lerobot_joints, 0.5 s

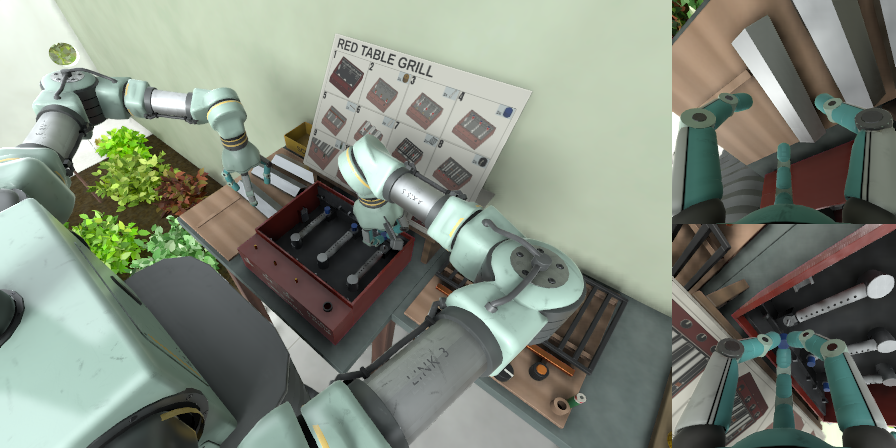R joints 86 18 -91 100 -141 105 109, 527 -30 97, 24 0 -97, -48 87 -12, 10, tips 0 -13 146, 11 6 146, -11 6 146. L joints 91 62 -105 108 -121 92 16, 452 351 59, 0 0 -100, 100 -7 0, 80, tips 0 48 147, 42 -24 147, -42 -24 146. Torso joints 400. Base. Camera 147 -286 676, 44 47 -77, 67 -74 -7
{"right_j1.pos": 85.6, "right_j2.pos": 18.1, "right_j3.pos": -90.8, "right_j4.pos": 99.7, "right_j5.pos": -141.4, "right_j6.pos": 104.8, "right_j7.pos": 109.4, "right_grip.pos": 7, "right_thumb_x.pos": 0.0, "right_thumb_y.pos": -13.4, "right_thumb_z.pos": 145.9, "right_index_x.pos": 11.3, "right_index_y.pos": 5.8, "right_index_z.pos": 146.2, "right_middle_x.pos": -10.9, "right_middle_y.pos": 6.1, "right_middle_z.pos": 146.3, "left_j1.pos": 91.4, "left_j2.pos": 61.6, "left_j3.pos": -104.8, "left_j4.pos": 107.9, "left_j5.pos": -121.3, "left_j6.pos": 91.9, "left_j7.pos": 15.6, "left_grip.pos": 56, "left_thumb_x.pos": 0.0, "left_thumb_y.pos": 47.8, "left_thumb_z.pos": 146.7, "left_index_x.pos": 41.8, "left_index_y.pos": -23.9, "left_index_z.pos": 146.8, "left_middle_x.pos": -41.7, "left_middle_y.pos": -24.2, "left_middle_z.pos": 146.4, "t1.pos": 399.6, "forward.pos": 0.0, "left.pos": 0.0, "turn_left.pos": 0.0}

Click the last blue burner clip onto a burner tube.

{"right_j1.pos": 82.8, "right_j2.pos": 18.0, "right_j3.pos": -91.8, "right_j4.pos": 99.1, "right_j5.pos": -143.5, "right_j6.pos": 102.8, "right_j7.pos": 110.4, "right_grip.pos": 0, "right_thumb_x.pos": 0.0, "right_thumb_y.pos": -7.7, "right_thumb_z.pos": 143.1, "right_index_x.pos": 4.0, "right_index_y.pos": 1.2, "right_index_z.pos": 142.2, "right_middle_x.pos": -3.0, "right_middle_y.pos": 2.0, "right_middle_z.pos": 142.3, "left_j1.pos": 91.4, "left_j2.pos": 61.6, "left_j3.pos": -104.8, "left_j4.pos": 107.9, "left_j5.pos": -121.2, "left_j6.pos": 91.9, "left_j7.pos": 15.6, "left_grip.pos": 56, "left_thumb_x.pos": 0.0, "left_thumb_y.pos": 48.3, "left_thumb_z.pos": 146.7, "left_index_x.pos": 42.2, "left_index_y.pos": -24.0, "left_index_z.pos": 146.8, "left_middle_x.pos": -41.7, "left_middle_y.pos": -24.3, "left_middle_z.pos": 146.3, "t1.pos": 399.6, "forward.pos": -0.1, "left.pos": -0.2, "turn_left.pos": 0.0}
